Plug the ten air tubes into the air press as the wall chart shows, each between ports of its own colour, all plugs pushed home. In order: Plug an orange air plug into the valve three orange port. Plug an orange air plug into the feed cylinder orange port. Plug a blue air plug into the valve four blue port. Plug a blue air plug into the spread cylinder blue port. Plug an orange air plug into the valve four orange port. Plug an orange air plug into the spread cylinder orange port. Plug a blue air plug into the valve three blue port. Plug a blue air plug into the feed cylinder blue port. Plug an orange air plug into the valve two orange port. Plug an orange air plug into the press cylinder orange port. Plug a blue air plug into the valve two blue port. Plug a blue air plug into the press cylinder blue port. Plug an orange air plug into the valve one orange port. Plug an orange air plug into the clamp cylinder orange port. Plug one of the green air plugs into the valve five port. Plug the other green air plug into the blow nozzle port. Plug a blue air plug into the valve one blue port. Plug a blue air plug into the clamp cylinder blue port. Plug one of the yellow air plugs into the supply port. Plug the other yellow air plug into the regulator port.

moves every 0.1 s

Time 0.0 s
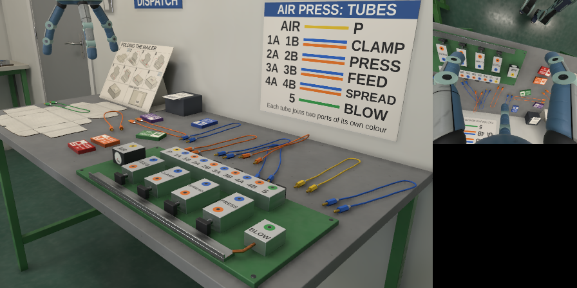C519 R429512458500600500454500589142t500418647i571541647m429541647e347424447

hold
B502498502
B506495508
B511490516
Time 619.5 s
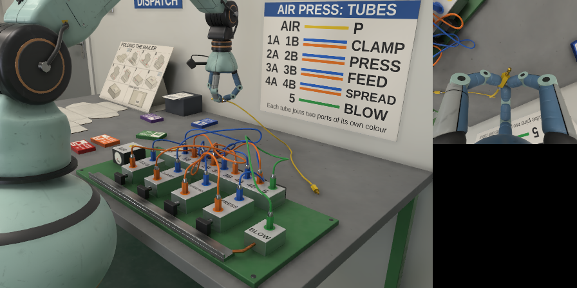C519 R501559533500600499540501592011t500485632i509508631m489508631e462460465

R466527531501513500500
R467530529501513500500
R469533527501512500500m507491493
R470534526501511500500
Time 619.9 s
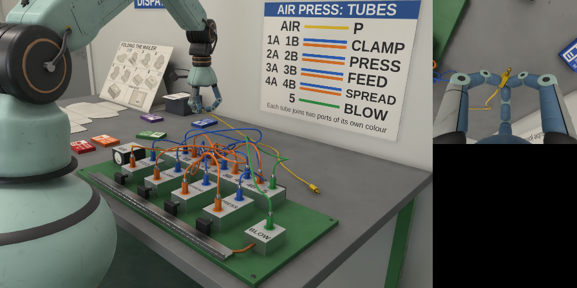C519 R486572547500600499557500582011t500485632i509508631m489508631e457471475

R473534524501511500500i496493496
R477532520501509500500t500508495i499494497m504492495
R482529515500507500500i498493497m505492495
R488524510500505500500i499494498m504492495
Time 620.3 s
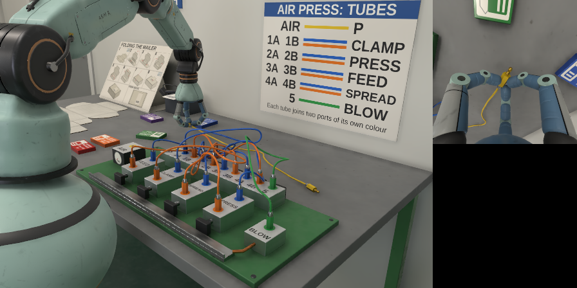C519 R476586556500600499568501573010t500485632i509508631m490508631e453484482

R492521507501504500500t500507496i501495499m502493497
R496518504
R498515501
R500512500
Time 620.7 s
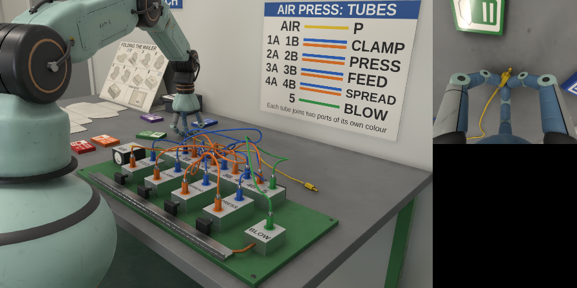C519 R473594558500600500571500571010t500485632i509508631m490508631e452490485

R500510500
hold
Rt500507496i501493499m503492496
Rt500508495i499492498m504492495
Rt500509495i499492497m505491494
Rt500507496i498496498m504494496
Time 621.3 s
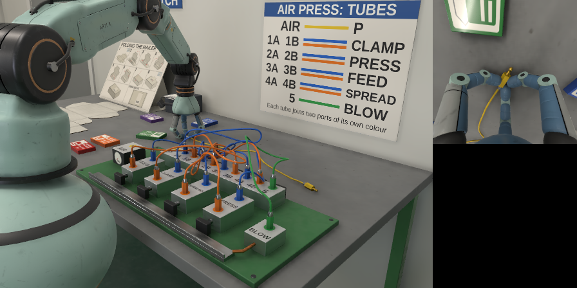C519 R473596558500600500571500571010t500485631i509508631m490507631e452492485

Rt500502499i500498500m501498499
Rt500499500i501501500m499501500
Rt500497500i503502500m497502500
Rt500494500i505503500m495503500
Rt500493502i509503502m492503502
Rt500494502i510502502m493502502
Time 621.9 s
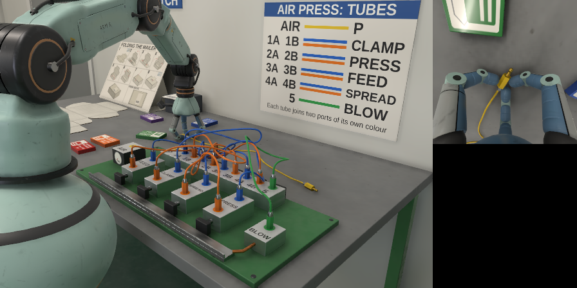C519 R473597558500600500571500571019t500480631i513510631m486510631e452492485

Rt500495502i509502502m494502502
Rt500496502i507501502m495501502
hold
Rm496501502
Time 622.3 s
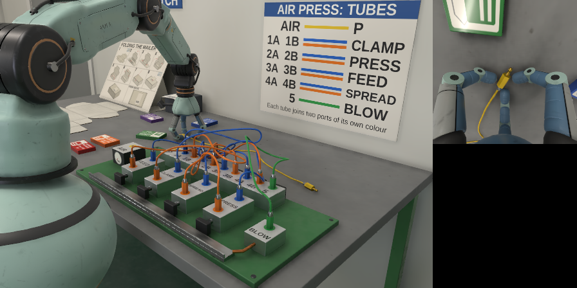C519 R474596558500600500571500571029t500476632i520511632m481511632e452492485

R500497499t500502500i499500500m501500500
R500491499t500505499i495498498m504498498
R500482500t500509496i491496495m509495494
R500474501t500509496i490495494m510494494
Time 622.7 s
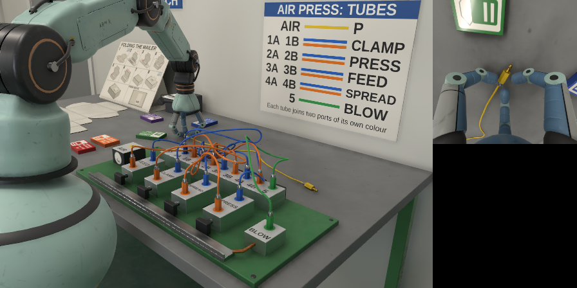C519 R474592558500600500571500571022t500480631i517510631m484509631e452489484

R500469500t500498501i502501502m497502502
R500470500t500495503
R500481500
Rm497502502
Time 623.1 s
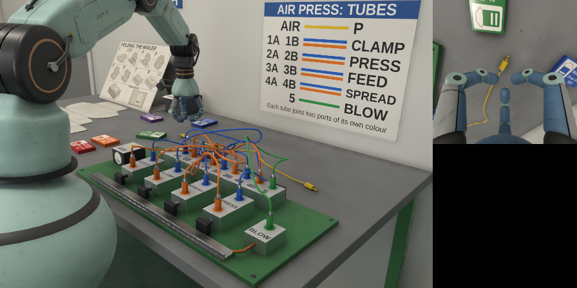C519 R473581558500600500571500571025t500479632i518510632m482510632e451481482

hold
hold
hold
Rt500493506i506504506m494503506
Rt500476515i522513515m478513515
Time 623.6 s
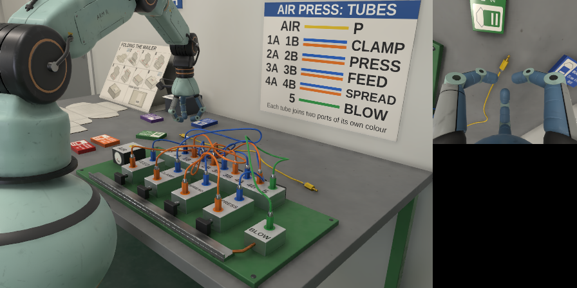C519 R473581558500600500571500571029t500478634i519511634m481511634e451482482

Rt500459516i538522516m462522516
Rt500452509i545526508m455526508
Rt500466501i531518501m469518501
Rt500477497i519511497m481511497
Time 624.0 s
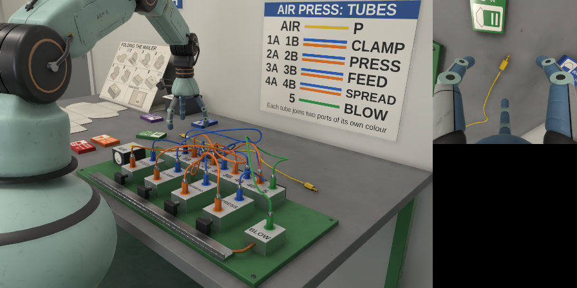C519 R473581558500600500571500571129t500429649i563537649m437537649e451482482

hold
hold
R500495500501503501500t500504499i496498499m504498499
R500489500502506502500t500515500i490494500m510494500
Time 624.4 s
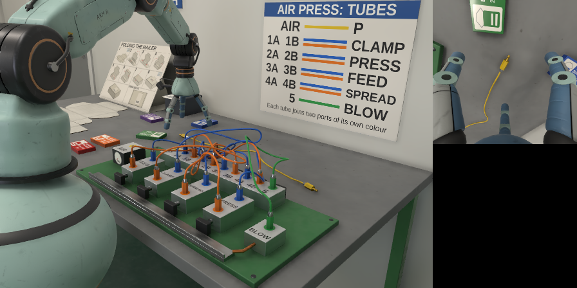C519 R473580558499600501572500569142t500419647i570540647m430540647e451481482

R501489500503508504500t500514500
R501491499503510505500t500510499i491495499m509495499
R501493499503511505500t500505499i491495499m509495499
R501494499503512505500t500504500i491495500m509495500
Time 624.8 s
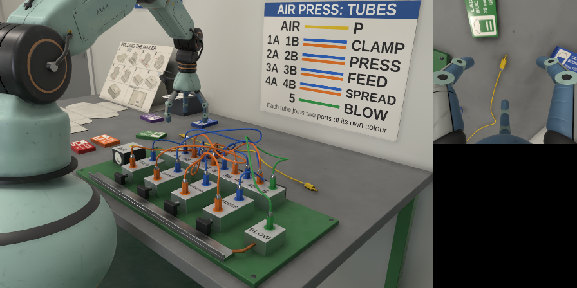C519 R474576558494600506581502558116t500434646i557533647m443533647e453476479

R501495499503512506500t500504500i490494500m510494500
R501495499503511506500t500506500i489494500m510494500
R502495498503512506500t500507500i490494500m510494500
R502495498503512506500t500508500i490494500m510494500
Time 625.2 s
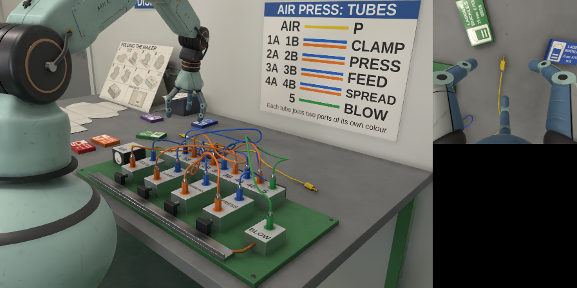C519 R474573557486598512590507542094t500441646i545526646m454526647e455473477

R502496497502512507500t500508500i489494500m510494500
R502496498502511507500t500508500i490494500m510494500
R503496498502511507500t500508500i490494500m510494500
R503497497502512507500t500510500i490494500m511494500
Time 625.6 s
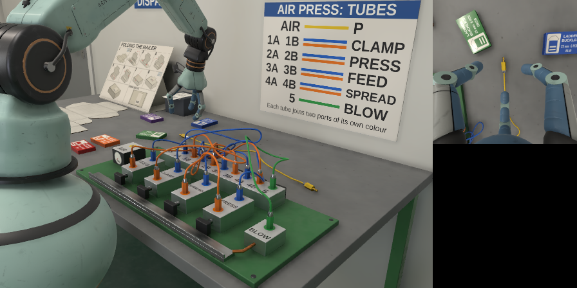C519 R475571556479596518595516526070t500450647i534520647m466520647e458470474

R502498496502512507500t500512500i490494500m511494500
R503499496502511508500t500512500i489494500m511494500
R504499496501511508500t500512500i490494500m510494500
R504500496501511508500t500512500i495497500m505497500
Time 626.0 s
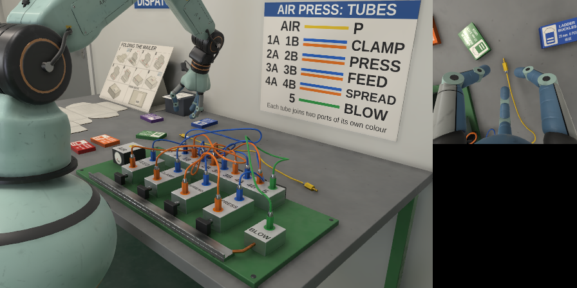C519 R476571555472593525596526510042t500464647i522513647m478513647e461469472

R503502496501511508500t500512500i496498500m504498500
R503503497500510508500t500506500m502499499
R503503497500510508500t500506498i489494496m510494496
R502504497500511509500t500504500i499500500m501499500
